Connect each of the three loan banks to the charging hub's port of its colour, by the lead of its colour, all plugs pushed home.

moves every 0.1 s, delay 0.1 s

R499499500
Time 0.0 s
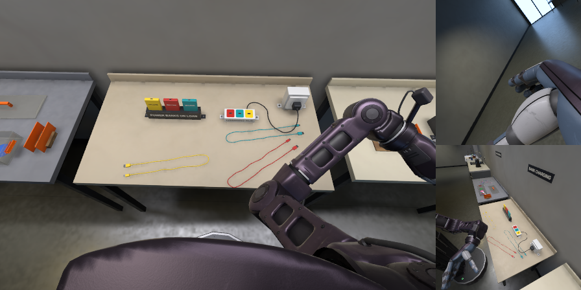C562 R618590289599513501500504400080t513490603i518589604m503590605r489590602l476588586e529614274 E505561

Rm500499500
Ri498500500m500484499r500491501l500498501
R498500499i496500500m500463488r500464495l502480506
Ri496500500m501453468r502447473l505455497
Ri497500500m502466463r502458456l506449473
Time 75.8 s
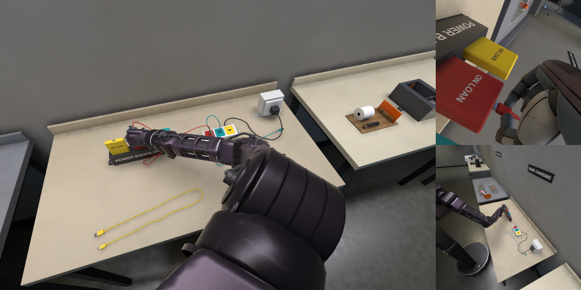C553 R424645375460531586409499458001t512529589i515548592m506537553r492536547l482536543e519608321 E439553

R504507501t507523485i507472475
R504507501
hold
hold
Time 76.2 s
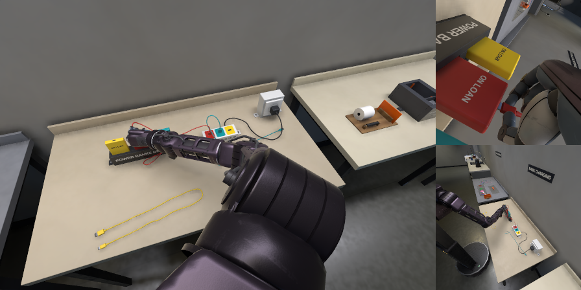C553 R424646375460531586409499458000t511531589i515549592m506537553r492536547l482536543e519609320 E439553

hold
hold
hold
Rt509521486i508471474
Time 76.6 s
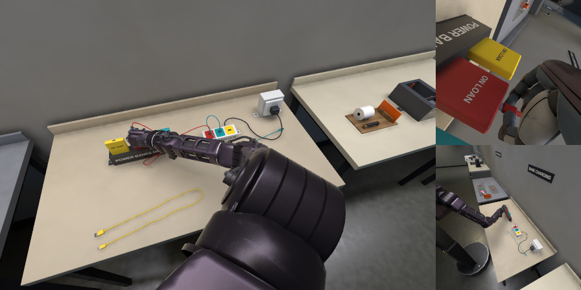C553 R424646375460531586409499458000t511532589i515550592m506537553r492536547l482536543e519609320 E439553

hold
hold
hold
hold
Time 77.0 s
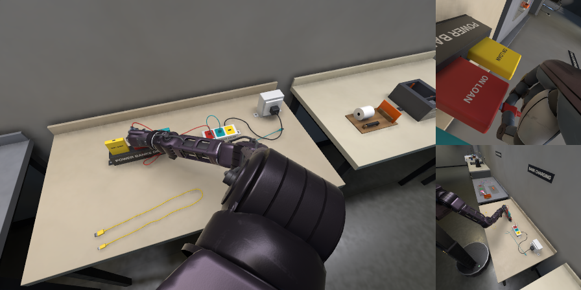C553 R424646375460531586409499458000t513531589i515549592m506537553r492536547l482536543e519609320 E439553

hold
R502505501499499500500
R503505500499499502500
R502505500499499504500
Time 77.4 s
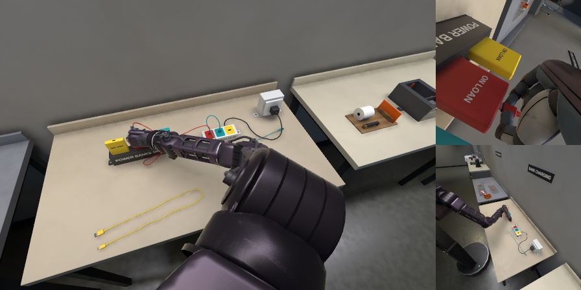C553 R424646375459531586409497458000t514531590i515549592m506537553r492536547l482536543e519610319 E439553

R503506500499500504500
R502506500498500505500
R503506499498500505500
R503506499498500504500
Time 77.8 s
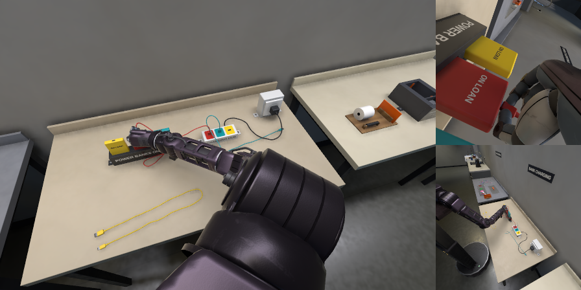C553 R424646375457530585410491458000t516531590i515549591m506537553r492536547l482536543e517614313 E439553

R503506499499500503500i507473476
hold
R502506499
hold
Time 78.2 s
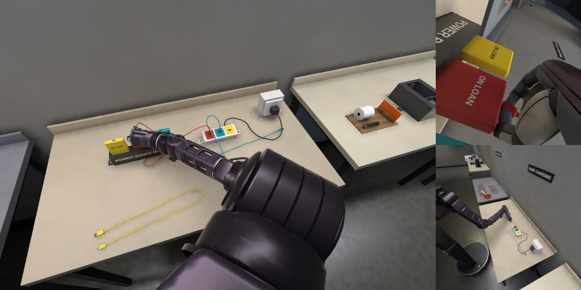C553 R425646375455529585410485458000t516531590i515549592m506537553r492536547l482536543e515617309 E439553

hold
R501505499500500498500t502512493i503483490
R499504499501500496500t500499500i500499500
R497501500501499494500t500498500i500502500
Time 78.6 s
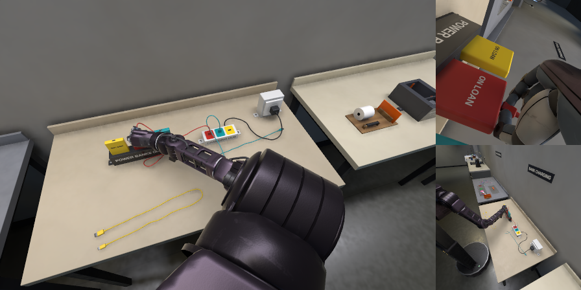C553 R424646375456530585410487458000t515530590i515549592m506537553r492536547l482536543e516616311 E439553

R496498500502499494500t501496500i500504499
R496493500503500494500t501496500i500503499
R497491499502500495500
R498489499501500496500
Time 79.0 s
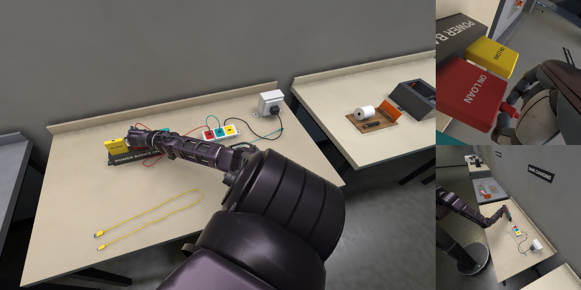C553 R423645375459531586409496458007t516526590i515554592m506537553r492536547l482536543e518609319 E439553

R500490499501500497500
R501492499
R500494499m500500502r500500501l500500501
R500497499500500499500t499500500m500500505r500498503l500498502
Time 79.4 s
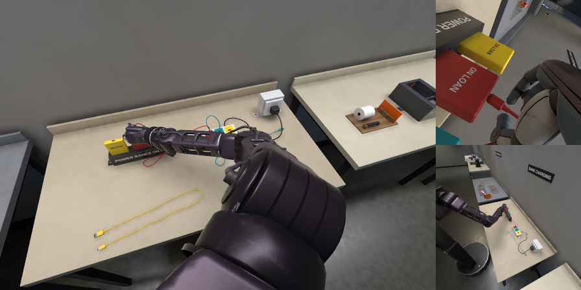C553 R423642375460531586409499458007t516526590i515554592m506537553r492536547l482536543e520604324 E439553

Rr500498505l501498505
Rm500500505r500499503l500499503
Rm500499504r500500502
Rt500499500m500499504r500500502l500500501
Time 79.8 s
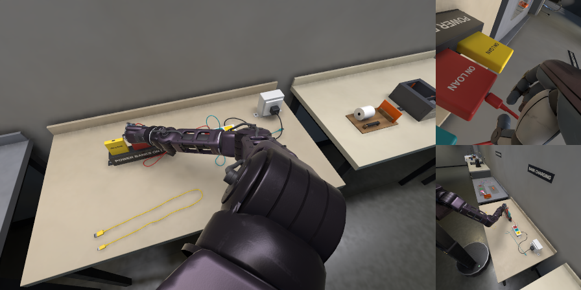C553 R423641375460532586409499458007t515526590i515554592m506537559r492534551l482534547e520603325 E439553

Rt499504500i500495500r500500504l501499503
hold
Rt500504500i501495500r500500502
Ri501495500
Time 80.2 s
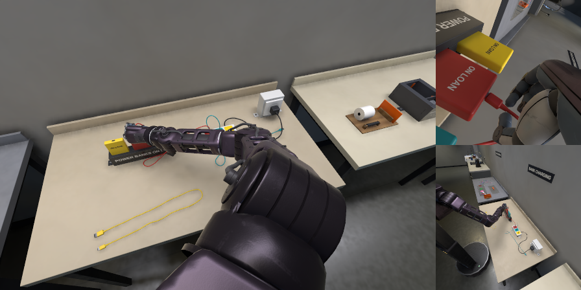C553 R423641375460532586409499458002t514529590i515550592m506536562r492534555l482533550e520603325 E439553

Rt500502500i500495500
Ri500495500
Rt500503500i500495499
Rt501504500i501495498
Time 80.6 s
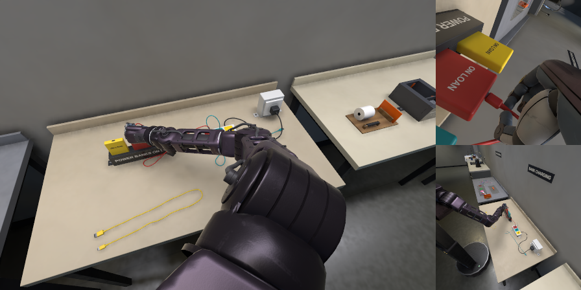C553 R423641375460532586409499458000t514530590i516544592m506536562r492534555l482533550e520603325 E439553

Ri501495498
Rt501503499i501496498
Rt502509495i502490494m500500498r500500498l500500499
Rt503515490i504485488m500500497l500500498
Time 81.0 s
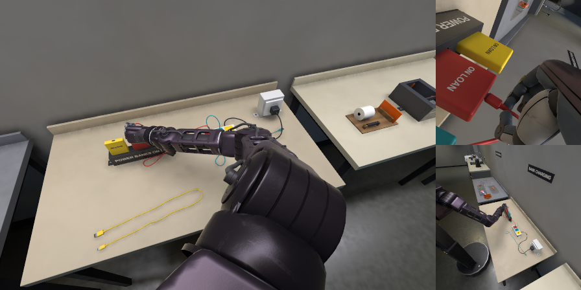C553 R423641375460532586409499458000t514531591i516543592m506536562r492534555l482533550e520603325 E439553

Rt503517489i504484487r500500497l501500498
R499501499t503516490m500500497l501500498
R499503499i503485489r500500498l501500498
R499505498t502515492m500500497r500500498l500500498
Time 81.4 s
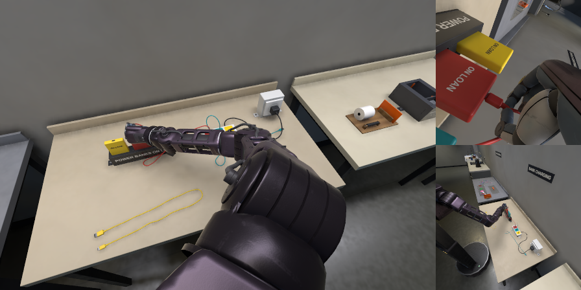C553 R423642375460532586409499458000t515533589i516542591m506536558r492534552l483533547e520603325 E439553

R500507498r500500498l500500498
R500508499m500500497r500500498l500500498
R501508500r500500498
R501509500m500500498r500501498l500501499
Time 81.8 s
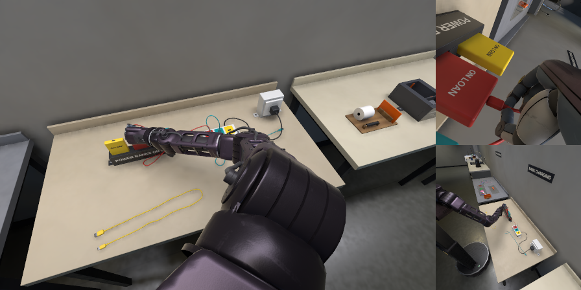C553 R423643375460531586409499458000t514533589i516543591m506536555r492534549l482533545e519605324 E439553

R501509500m500501498l500501499
R500509500r500501499
Rr500501499l500501499
hold
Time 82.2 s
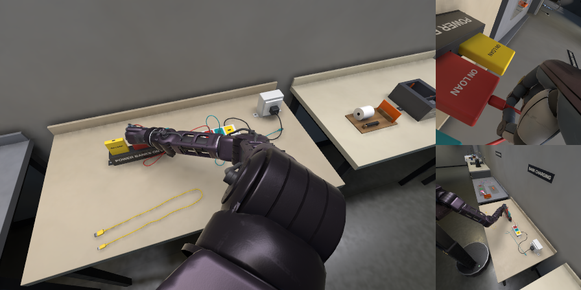C553 R423643376460531586409499458000t514534588i517541590m506537553r492535548l482534544e518605324 E439553

hold
R501509499r499501499
R502509499l500501500
hold
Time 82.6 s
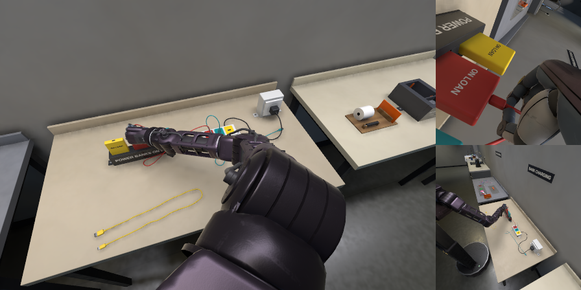C553 R423643376460531586409498458000t514534588i516542590m506537553r491536547l482535543e518605324 E439553

R503509499i503486490
hold
R503509499
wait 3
R503509498
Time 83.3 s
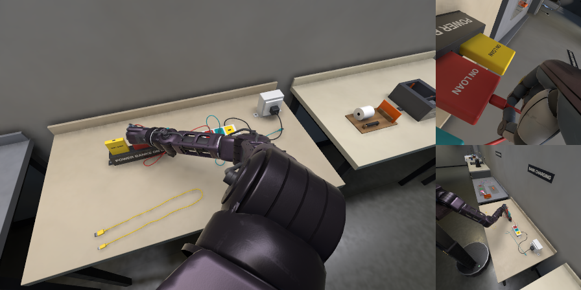C553 R424643376460531586409498458000t513535588i516542590m506537553r491536547l482535543e519606324 E439553

R504510498
R504510498
R504510498
Rt504513492i504485489
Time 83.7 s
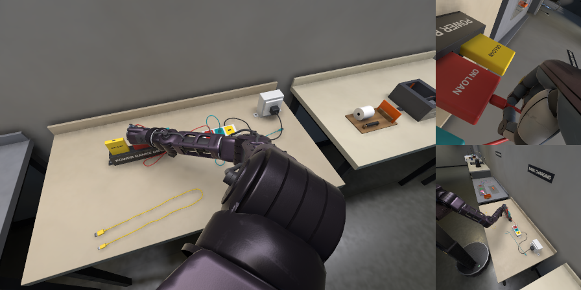C553 R424643375460531586409498458000t513536589i516542591m506537553r491536547l482535543e520606324 E439553

hold
Rt504513491
Ri504484489
hold
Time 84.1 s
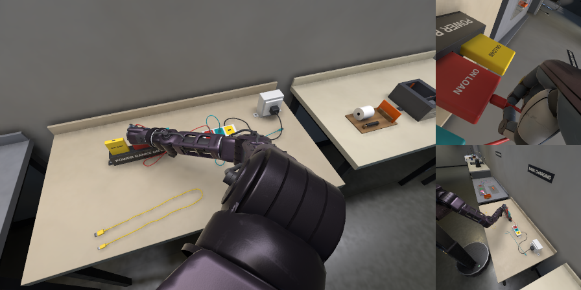C553 R424643375460531586409498458000t513536589i516542591m506537553r491536547l482535543e520606324 E439553

hold
R503510498
Ri504484488
R503510497
hold
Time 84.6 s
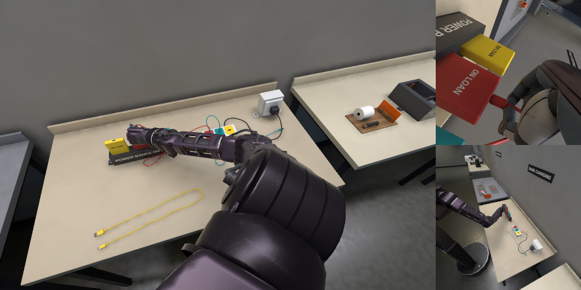C553 R424643375460531586409498458000t513536589i516542591m506537553r491536547l482535543e520606323 E439553

R503511498
hold
hold
R502509499
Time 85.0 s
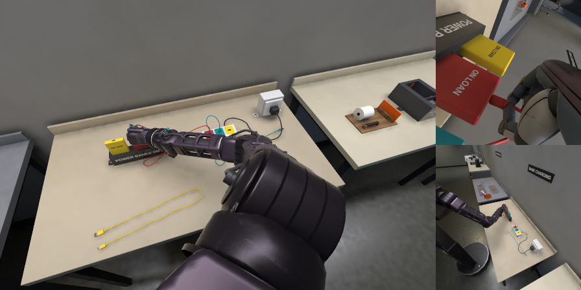C553 R424643375460531586409498458000t513536589i516542591m506537553r491536547l482535543e520606323 E439553

R501506499t503507495i502491493m500500502r500500501l500500501
R498502499t502495500i500504499m500499506r501498503l501498504
R496498499t501487502i498514501r500499505
R495495499t501486503i498515501m499500507r500499504l500499503e498492507
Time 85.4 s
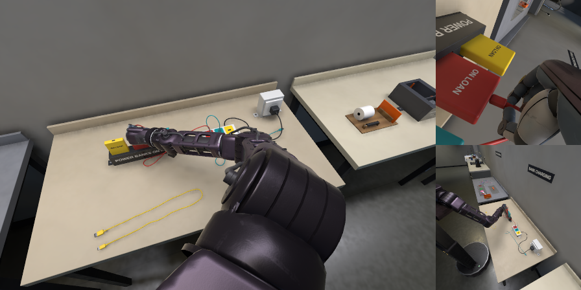C553 R424643374460532586409499458000t514532589i516546590m506536558r492535550l482534546e520604324 E439553

R495493498t500489502i498514501e499492507
R497490494t500494500i498511500r500500502l500500501e502492506
R502490490t500498499i500502500m500500501l500500501e507491507
R507486483i500498500r500500502l500500501e514486509
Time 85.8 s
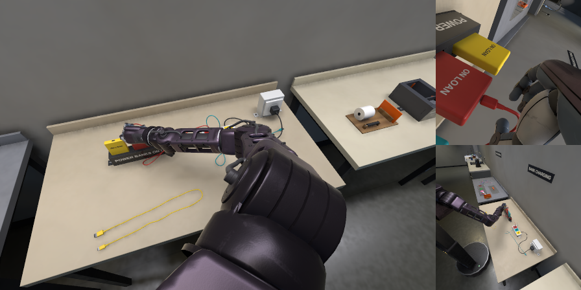C553 R423640373460532586409499458015t514521591i514561591m505537562r491535553l482534548e520601326 E439553

R511482477l500500501e519483510
R513480472i500498500e520482509
R513480472r500500501l501500501
R510484477t500501500
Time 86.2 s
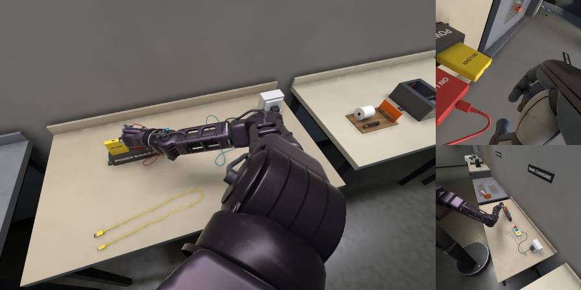C553 R427633364460532586409499458014t514521590i514558591m505537562r492535554l481534549e527595330 E439553

R506489485r500499501
R502494492l500499501
hold
R500500499
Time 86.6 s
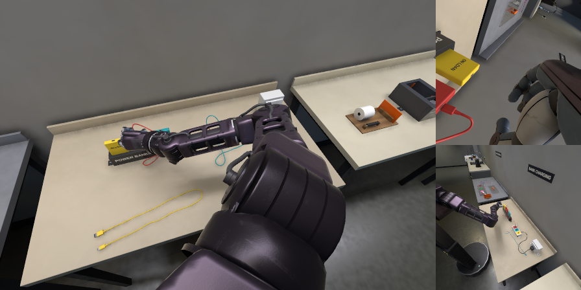C553 R430629359460532586409499458013t514522590i514558591m505537562r492534556l482533550e531591332 E439553

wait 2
B502503500
B509511500
B519523500
B527535500
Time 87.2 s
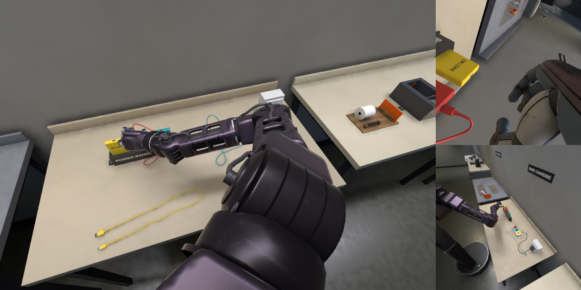C553 R429629358460532586409499458013t514522590i514558591m505537562r492534556l482533550e527591330 E439553

B533543500
B536546500
B536545500
B532541500
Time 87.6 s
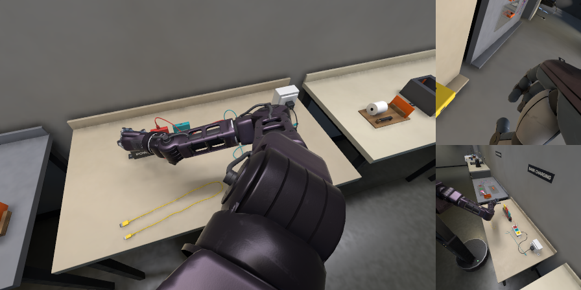C553 R430629358460532586409500458013t514522590i514558591m505537562r492534556l482533550e531591332 E439553

B525532500
B517521500
B507509500
hold
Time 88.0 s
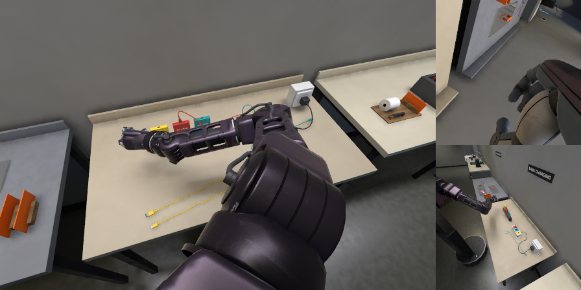C553 R431629359460532586409500458013t514522590i514558591m505537562r492534556l482533550e533591333 E439553

hold
hold
hold
hold
